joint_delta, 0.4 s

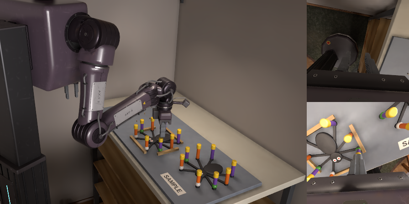R joints -16 2 7 120 18 -104 25, 355 -294 105, 0 0 -100, -74 -67 0, 0. L joints -19 13 -8 128 29 -109 53, 335 240 136, 0 0 -100, 93 -36 0, 34. Torso joints 841. Base. Camera -591 -898 745, 75 52 -40, 59 -81 4

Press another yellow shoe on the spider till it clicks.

R583515516432496482498501 L498500500501500501500500 B500500500
